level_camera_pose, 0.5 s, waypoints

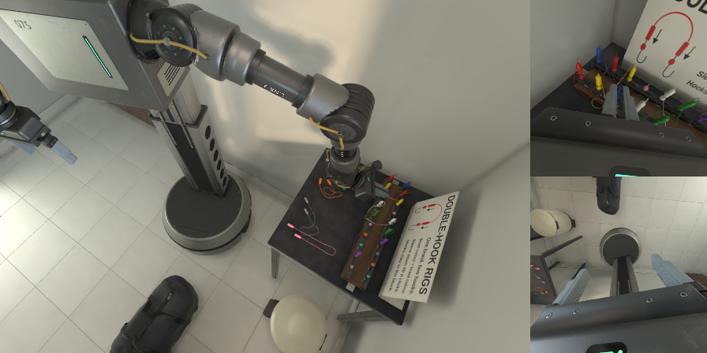R -533 500 355, 0 100 0, -97 0 25, 110. L 401 839 403, 84 52 -14, -16 0 -99, 8. Base. Camera 1689, -2 87 49, 100 3 0
R367625339500600500403500525110 L600710351584552486484500401008 B500500500

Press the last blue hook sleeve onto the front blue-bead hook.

L600711350583554486484500401005
